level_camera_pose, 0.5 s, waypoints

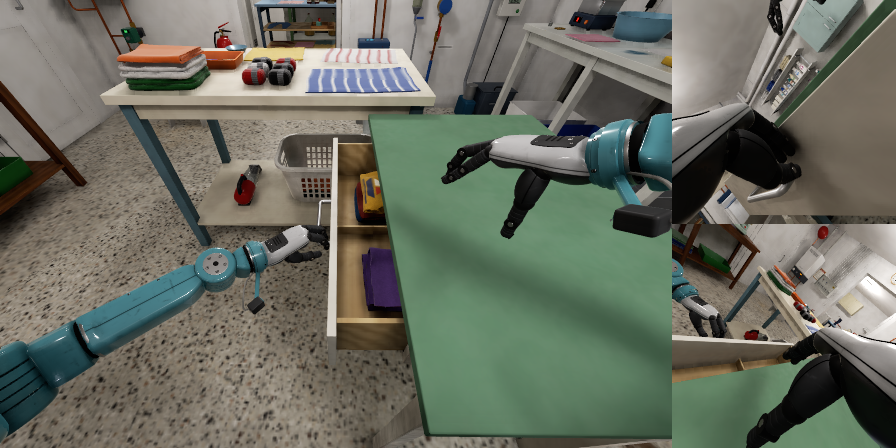R 210 250 291, -14 97 21, -55 -26 79, 96, tips 15 -12 123, 21 102 126, 4 106 126. L -36 467 372, 58 72 38, -60 69 -40, 12, tips 15 -33 125, 21 -60 125, 4 -61 125. Base. Head 0 46. Camera 1218, 0 72 70, 100 0 0
R553562323486597521445474579096t500500500i500500500m500500500 L491617343558572538440569460012t500500500i500500500m500500500 B500500500 E500500

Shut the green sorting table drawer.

R553563323t500501500i500504498 L503617343558572538440570460015t500499499i501495501 E499500
